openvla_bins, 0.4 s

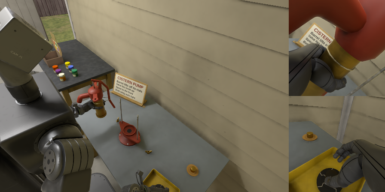R 80 458 752, 23 34 91, 94 15 -29, 44, tips 12 11 105, 20 67 105, 5 67 105, -8 34 55, -18 33 50. L -262 55 954, 99 15 8, -4 65 -76, 31, tips 12 -18 102, 16 -67 106, 4 -58 105, -10 -64 102, -25 -79 90. Base. Camera 893, 4 -75 -66

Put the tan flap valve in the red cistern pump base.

173 100 141 128 124 125 140 128 128 128 128 128 128 128 128 128 128 128 128 128 128 128 128 128 128 128 128 128 53 128 128 128 128 128 128 128 128 128 128 128 128 128 128 128 128 128 128
